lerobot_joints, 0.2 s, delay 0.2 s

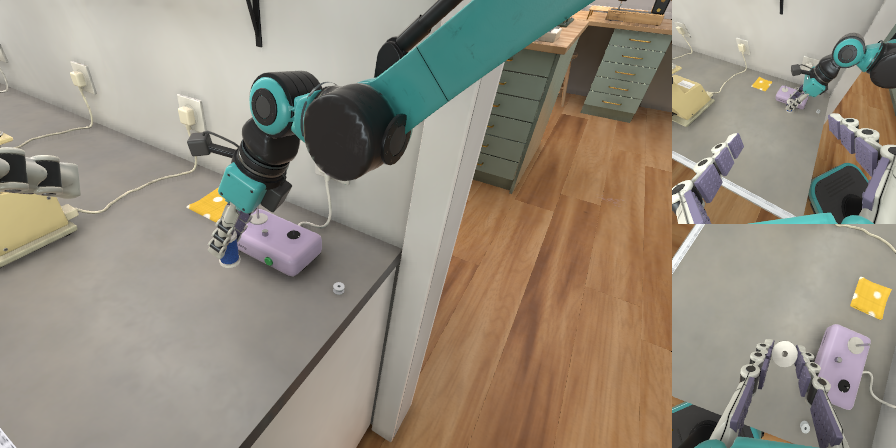R joints -39 53 135 9 64 161, 569 309 868, 25 38 -89, 83 -56 0, 31. L joints 67 8 135 55 92 105, 367 441 1084, 73 -35 -58, -26 -94 24, 116. Torso joints 166. Camera 75 251 1246, 79 -18 -59, -20 -98 3
{"right_j1.pos": -39.4, "right_j2.pos": 52.6, "right_j3.pos": 134.8, "right_j4.pos": 8.5, "right_j5.pos": 64.4, "right_j6.pos": 161.3, "right_grip.pos": 27, "left_j1.pos": 67.2, "left_j2.pos": 7.8, "left_j3.pos": 134.6, "left_j4.pos": 54.6, "left_j5.pos": 92.2, "left_j6.pos": 105.4, "left_grip.pos": 100, "t1.pos": 166.2}

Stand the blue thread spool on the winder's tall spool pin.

{"right_j1.pos": -32.5, "right_j2.pos": 54.8, "right_j3.pos": 128.4, "right_j4.pos": 7.4, "right_j5.pos": 64.0, "right_j6.pos": 163.1, "right_grip.pos": 19, "left_j1.pos": 67.2, "left_j2.pos": 7.8, "left_j3.pos": 134.6, "left_j4.pos": 54.5, "left_j5.pos": 92.2, "left_j6.pos": 105.4, "left_grip.pos": 100, "t1.pos": 166.1}
